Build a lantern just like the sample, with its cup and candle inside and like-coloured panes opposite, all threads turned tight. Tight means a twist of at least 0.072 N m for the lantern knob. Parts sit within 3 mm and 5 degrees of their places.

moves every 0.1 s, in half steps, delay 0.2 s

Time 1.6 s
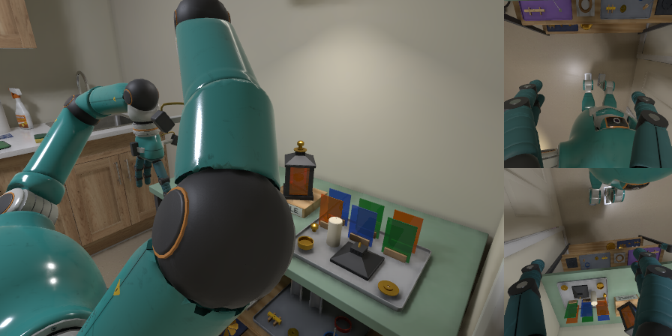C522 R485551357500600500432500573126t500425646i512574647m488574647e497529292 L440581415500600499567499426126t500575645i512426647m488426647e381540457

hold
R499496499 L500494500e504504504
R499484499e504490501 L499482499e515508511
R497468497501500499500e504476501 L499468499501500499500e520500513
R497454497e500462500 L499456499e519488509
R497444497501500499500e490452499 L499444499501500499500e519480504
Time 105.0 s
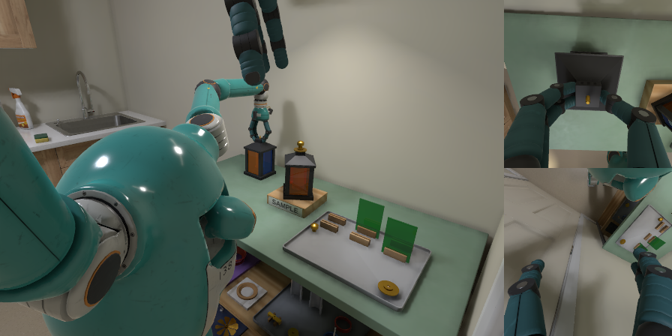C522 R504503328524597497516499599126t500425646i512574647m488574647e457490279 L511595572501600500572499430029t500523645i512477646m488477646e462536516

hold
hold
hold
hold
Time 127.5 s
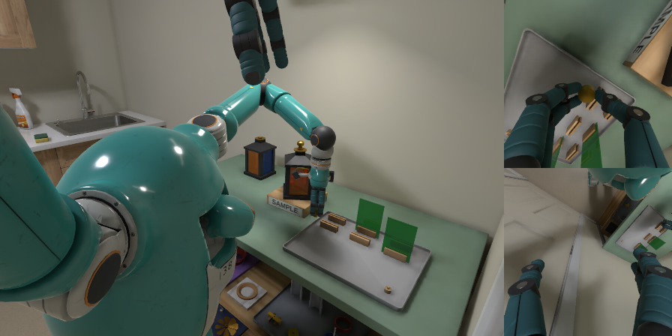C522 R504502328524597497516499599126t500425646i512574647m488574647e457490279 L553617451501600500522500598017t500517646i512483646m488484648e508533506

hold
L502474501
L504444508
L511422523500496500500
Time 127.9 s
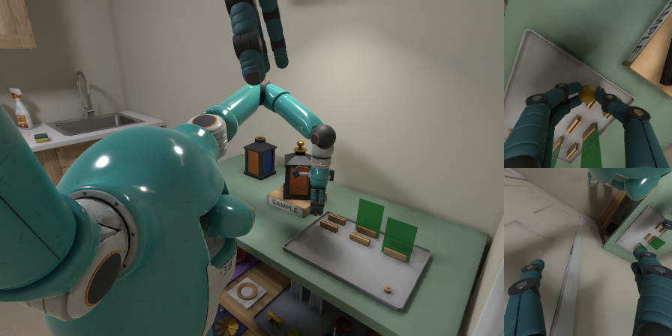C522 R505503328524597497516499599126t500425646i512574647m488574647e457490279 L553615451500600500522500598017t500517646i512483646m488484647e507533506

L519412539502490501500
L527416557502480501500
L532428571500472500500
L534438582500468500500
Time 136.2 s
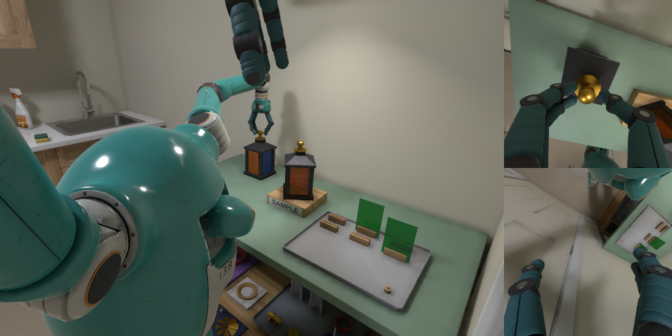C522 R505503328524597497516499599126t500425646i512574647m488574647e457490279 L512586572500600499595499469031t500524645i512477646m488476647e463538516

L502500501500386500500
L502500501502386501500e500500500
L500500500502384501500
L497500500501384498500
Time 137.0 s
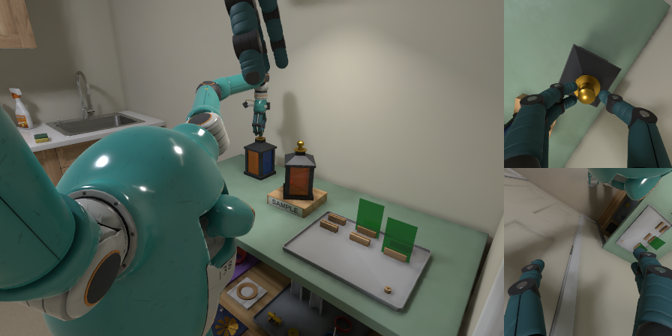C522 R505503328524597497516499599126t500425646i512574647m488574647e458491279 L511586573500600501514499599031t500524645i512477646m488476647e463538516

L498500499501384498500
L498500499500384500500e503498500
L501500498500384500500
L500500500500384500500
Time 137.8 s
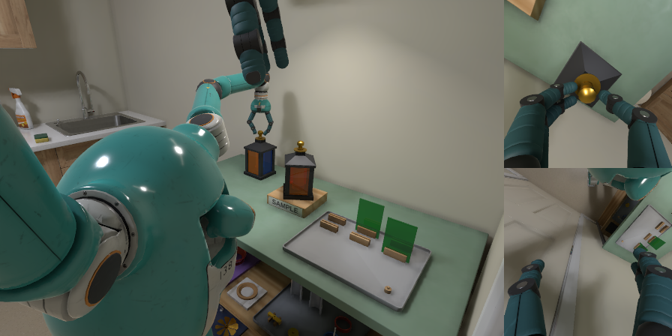C522 R504502328524597497516499599126t500425646i512574647m488574647e457490279 L511586572499600500400499498031t500524645i512477646m488476647e463536516

L501500498500458500500
L500500500500486500500
hold
hold
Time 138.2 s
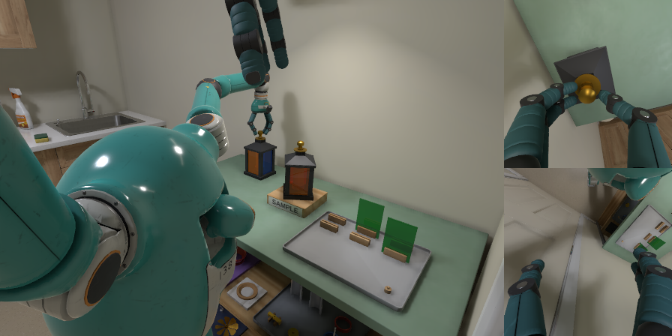C522 R504503328524597497516499599126t500425646i512574647m488574647e457490279 L511586572499600500411499454031t500524645i512477646m488476647e463535516

L500498500500498500500t500496500i500504500m500504500e499508502
L500496500500496500500i500505500m500505500e500506500
Lt500496500m500505500
L500500500500504500500t500496500i500505500m500505500
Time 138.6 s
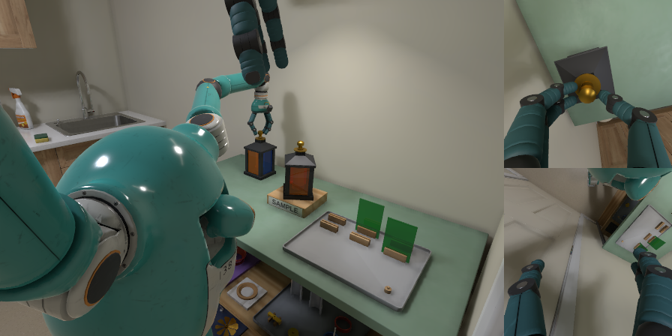C522 R504502328524597497516499599126t500425646i512574647m488574647e457490279 L511586572500600500412500453028t500523645i512478646m488478647e463536516

L499500502500528500500t500496500i500505500m500505500
L499500502500558500500t500501500i500505500m500505500
L499500502498586499500i500499500m500506500e499506502
L499500502498606499500t500496499i500502499m500502499
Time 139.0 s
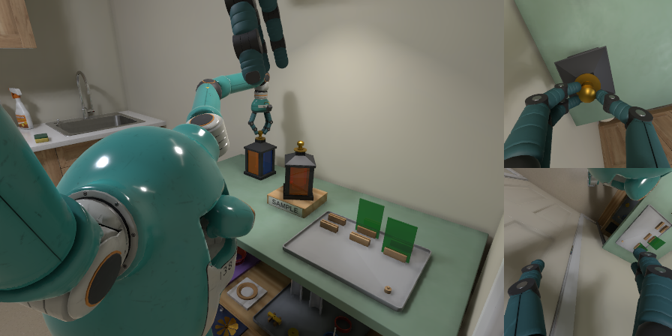C522 R504502328524597497516499599126t500425646i512574647m488574647e457490279 L511586572500600500406500466020t500519646i512482647m488483647e463536516

L499500502500614500500t500491497i500504498m500502498
L500500500499616502500t500489497i500508498m500503498e503504500
L503500500499616502500i500508497m500505498
L503500500500616500500i500509497
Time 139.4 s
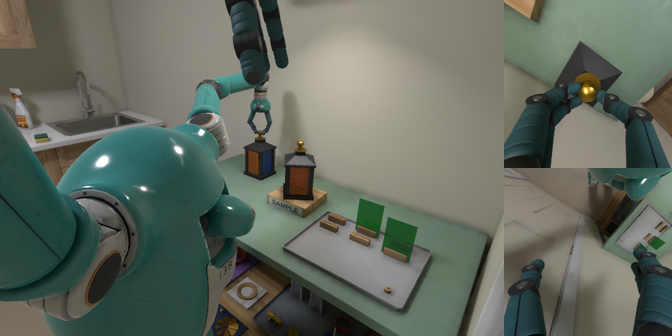C522 R504503328524597497516499599126t500425646i512574647m488574647e457490279 L511586573500600500409500542018t500518645i512482647m488484646e463537516

L502500501498616499500e502506501
L502500501497614500500t500492497
L502500501499616502500
L500500500500616500500e497504500
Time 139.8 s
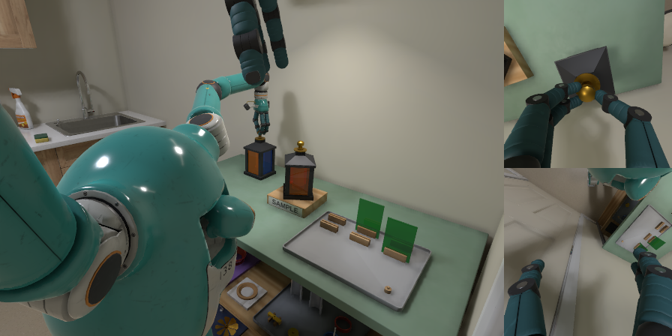C522 R504503328524597497516499599126t500425646i512574647m488574647e457491279 L511586573500600500474500597017t500518645i512482647m488485646e464537516

L500500500500616500500
L500500500500616500500
L500500500500616500500e499502502
L500500500497616500500
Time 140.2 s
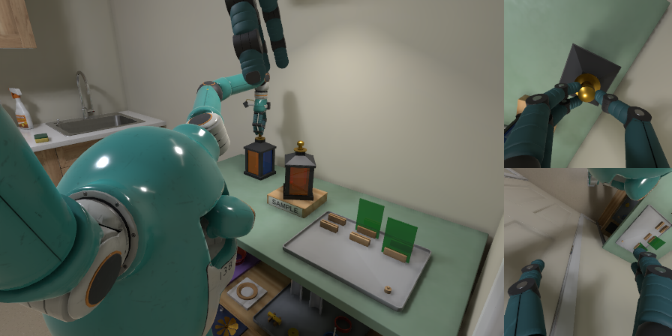C522 R504502328524597497516499599126t500425646i512574647m488574647e457490279 L512586572500600500557500582017t500518645i512482647m488485646e463537516

L500500500497614500500e502506501
L500500500500616500500
L500500500500616500500
L500500500500616500500e499506502
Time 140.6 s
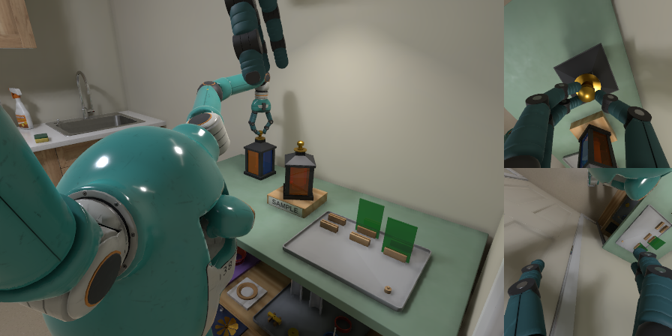C522 R504502328524597497516499599126t500425646i512574647m488574647e457490279 L512586572500600499600500510017t500518645i512482647m488485646e463538516

L502500501498616499500
L500500503498616499500
L502500501500614500500e500504500
L502500501500616500500
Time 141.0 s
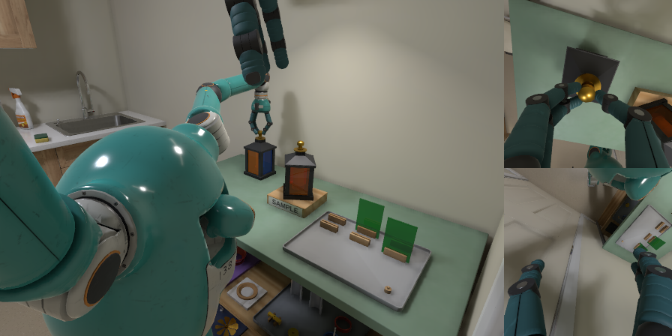C522 R504503328524597497516499599126t500425646i512574647m488574647e457490279 L511586572500600500571500430017t500518645i512482647m488485646e463539516

L502500501499616502500
L503500500499612502500e501502498
L503500500498596499500
L503500500498576499500
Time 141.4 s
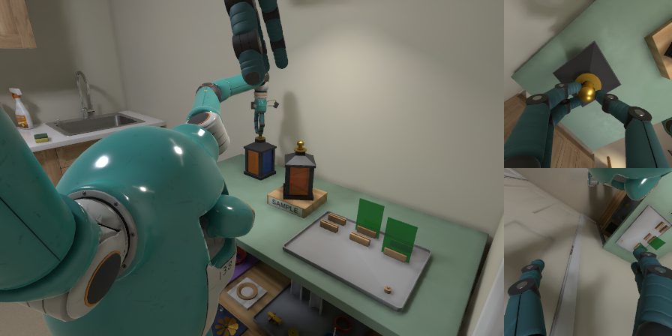C522 R504502328524597497516499599126t500425646i512574647m488574647e457490279 L511586572499600500493500400017t500518645i512482647m488485646e463539516

L502500501500542500500
L503500500500514500500t500494498i500508498m500504499
Li500507498m500503499
Lt500495498m500502499
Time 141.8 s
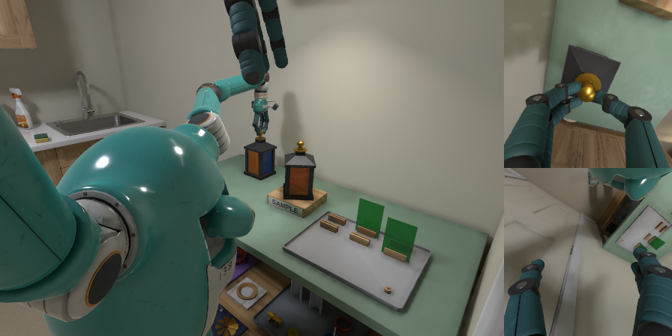C522 R504502328524597497516499599126t500425646i512574647m488574647e457490279 L511586572500600500450500414017t500518645i512483647m488485646e462539516

Li500505498
L501500498500502500500t500498500i500502500m500501500
L501500498500504500500t500501500i500499500m500499500
Lt500502500i500498500m500498500
L502500501500496500500t500503500i500497500m500496500
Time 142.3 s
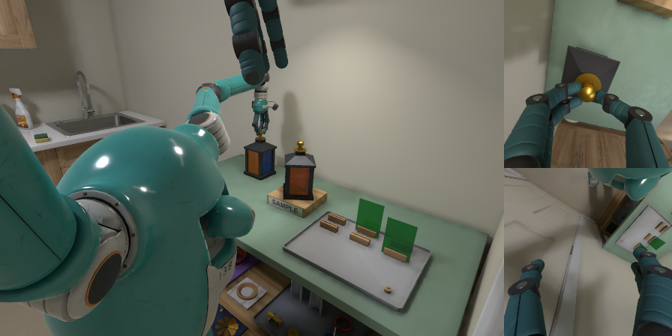C522 R504502328524597497516499599126t500425646i512574647m488574647e457490279 L511586572500600500448500414019t500519646i512482647m488484647e462539516

L500500500500472500500t500504500i500496500m500495500
L500500500500442500500t500504500i500496500m500494500e500504500
L500500500500414500500t500502500
L500502500500394500500
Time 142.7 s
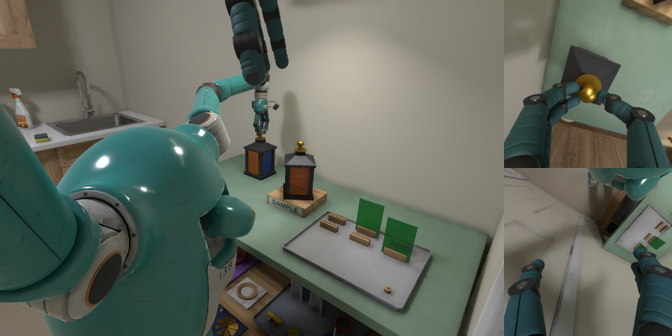C522 R505502328524597497516499599126t500425646i512574647m488574647e457490279 L511586572500600500468500405028t500524646i512478647m488479647e463539516

L500500500502386501500e500500500
L502500501503384500500
L502500501503384500500
L500500500500384500500e502500501
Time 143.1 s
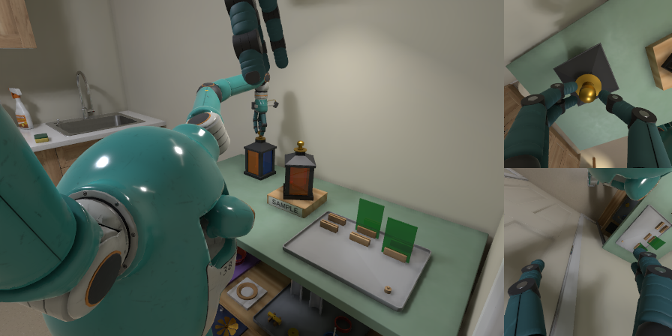C522 R504502328524597497516499599126t500425646i512574647m488574647e457490279 L512586572500600500548500412031t500524646i512477647m488477647e463539516

L502500501500384500500
L500500503503384500500
L499500502502386501500e501500498
L500500500500384500500
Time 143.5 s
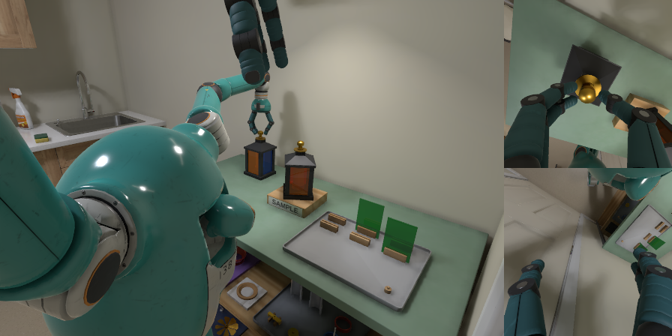C522 R504503328524597497516499599126t500425646i512574647m488574647e457490279 L512586572500600500598500480031t500524646i512477647m488477647e463538516

L499500502501384498500
L499500502503384500500e497500500
L497500500502384501500
L500500500500384500500
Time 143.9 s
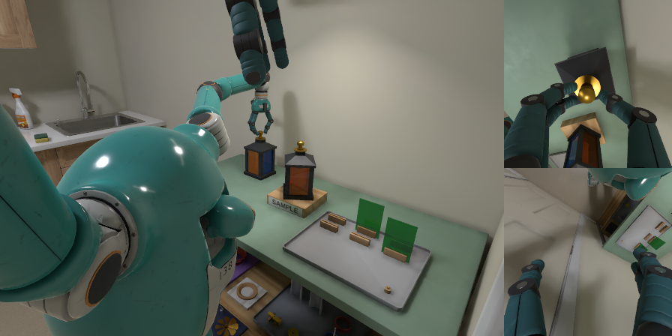C522 R504502328524597497516499599126t500425646i512574647m488574647e457490279 L512586572500600500578500562031t500524646i512477647m488477647e463538516

L499500502500384500500e501500498
L499500502501384498500
L498500499503384500500
L498500499502386501500e500498500
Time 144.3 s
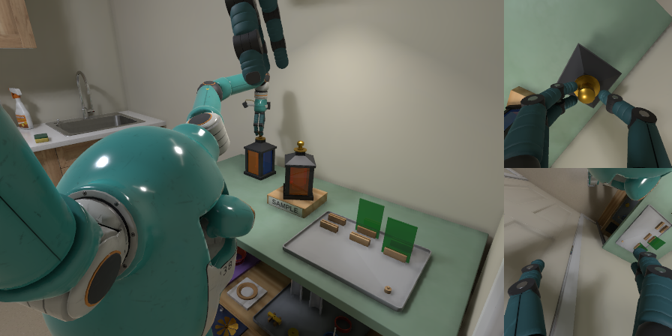C522 R505503328524597497516499599126t500425646i512574647m488574647e457490279 L512586573500600500502500600031t500524646i512477647m488477647e463538516

L500500500500384500500
L500500500501384498500
L498500499501384498500e496502502
L498500499500384500500
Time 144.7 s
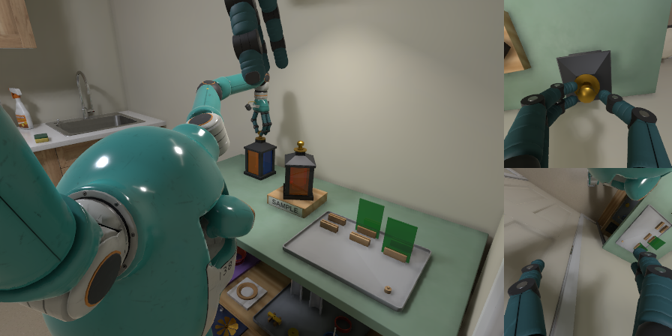C522 R505503328524597497516499599126t500425646i512574647m488574647e457490279 L511586573500600500425500567031t500524646i512477647m488477647e463537516

L498500499500384500500
L501500498502388501500
L501500498500404500500e498500499
L500500500500426500500
